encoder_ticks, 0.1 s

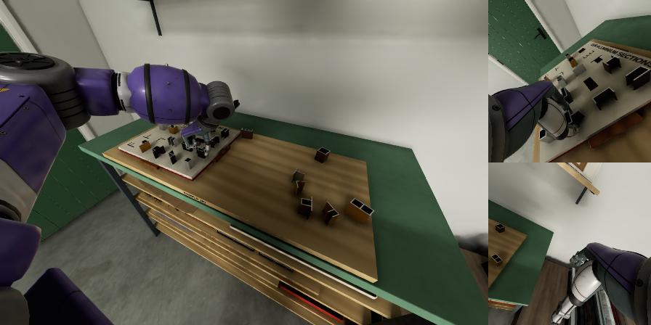R joints 170 75 -80 115 -84 115 -129, 369 -340 365, 0 0 -100, 97 -26 0, 96, tips 15 -12 123, 21 106 124, 4 106 125, -13 107 122. L joints 139 55 -116 99 69 -102 131, 523 379 59, 1 1 -100, 0 -100 -1, 13, tips 15 -27 124, 15 -65 126, 7 -44 67, -10 -41 59. Torso joints 353. Base. Head 27 40. Camera 183 39 392, 68 35 -64, 45 -89 0
3987,2906,1143,3355,1089,3353,584,96,15,-12,123,21,106,124,4,106,125,-13,107,122,3626,2675,732,3173,2836,887,3540,13,15,-27,124,15,-65,126,7,-44,67,-10,-41,59,353,0,0,2048,2356,2504

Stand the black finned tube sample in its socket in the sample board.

3987,2906,1143,3355,1088,3353,584,96,15,-12,123,21,106,124,4,106,125,-13,107,122,3623,2675,731,3172,2835,889,3541,11,15,-27,124,15,-65,126,6,-44,67,-10,-41,59,353,0,0,2048,2355,2503
